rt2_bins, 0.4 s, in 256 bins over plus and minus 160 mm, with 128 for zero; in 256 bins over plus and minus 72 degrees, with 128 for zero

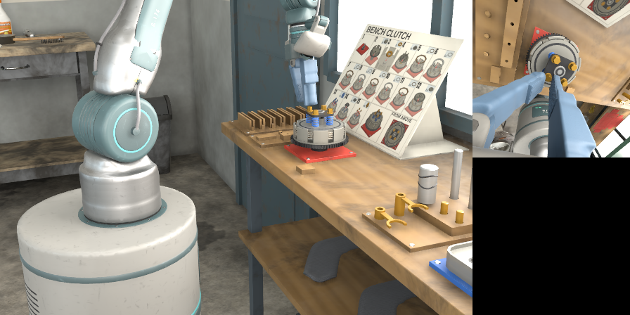R 530 67 120, -4 -21 -98, -12 -97 22, 13. Base. Camera -291 -1059 437, 46 83 -31, 87 -49 -3

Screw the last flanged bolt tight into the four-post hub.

0 125 126 128 110 129 145 219 128 128 128
